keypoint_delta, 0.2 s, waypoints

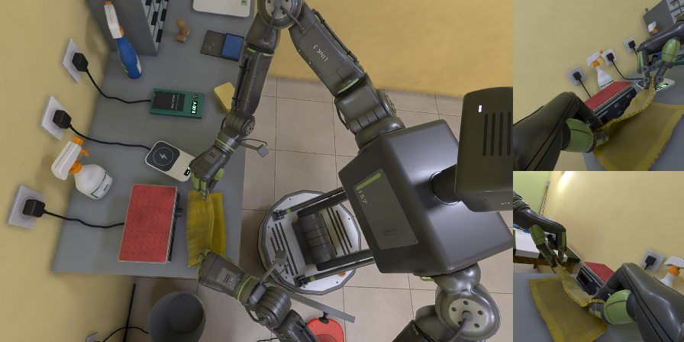R -55 782 207, -17 82 -55, -65 -51 -56, 0, tips 14 38 125, 17 52 126, 6 45 63, -10 43 56, -22 42 51. L -41 784 51, -40 84 38, 80 52 -31, 0, tips 16 -39 126, 17 -54 126, 6 -45 63, -10 -43 56, -22 -42 51. Camera 861, 11 93 34, 99 -11 0

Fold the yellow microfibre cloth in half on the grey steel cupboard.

R526517501480497501483494500t502516494i502485495m500500500r500500500l500500500 L526519503480493495483490497t500484495i502515495m500500501r500500500l500500500
